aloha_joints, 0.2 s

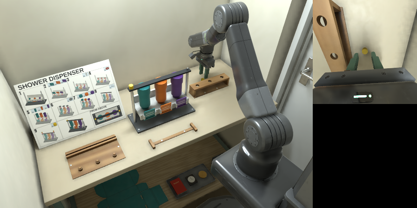R joints 16 59 63 0 58 79, 639 -239 48, 0 0 -100, 99 -10 0, 37. Torso joints 511. Base. Camera -230 614 907, 63 -39 -67, -54 -84 -3
[0.288, 1.027, 1.105, 0.003, 1.005, 1.382, 0.33, 0.511, 0.000, 0.000, 0.000]

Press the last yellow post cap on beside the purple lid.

[0.286, 1.031, 1.106, 0.002, 0.999, 1.384, 0.33, 0.511, 0.000, 0.000, 0.000]
